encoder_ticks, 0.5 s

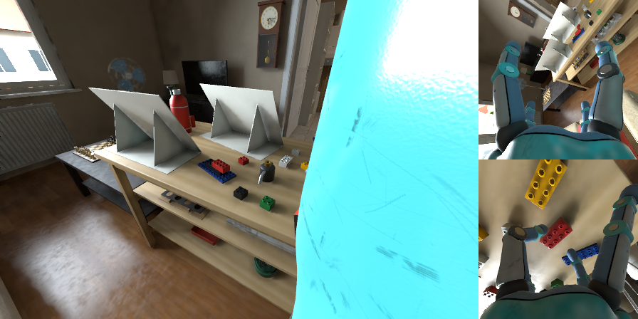R joints -56 38 31 131 54 -87 -92, 51 -521 58, -4 0 -100, 13 99 0, 47, tips 0 -30 123, 95 0 110, 0 30 123, -92 0 112. L joints 26 48 17 101 -60 92 -150, 420 310 407, 13 -96 -26, -96 -7 -26, 126, tips 0 73 123, 73 0 123, 0 -73 123, -73 0 123. Torso joints 481. Base. Head -60 30. Camera 121 -78 339, 44 -75 -50, -86 -51 0
1415,2480,2397,3534,2659,1053,1004,47,0,-30,123,95,0,110,0,30,123,-92,0,112,2346,2597,2246,3192,1368,3093,342,126,0,73,123,73,0,123,0,-73,123,-73,0,123,481,0,0,2048,1369,2392

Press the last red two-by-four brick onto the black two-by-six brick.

1443,2468,2330,3480,2606,1099,984,47,0,-31,123,97,0,108,0,30,123,-96,0,108,2346,2597,2246,3192,1368,3093,342,126,0,73,123,73,0,123,0,-73,123,-73,0,123,481,0,0,2048,1370,2392
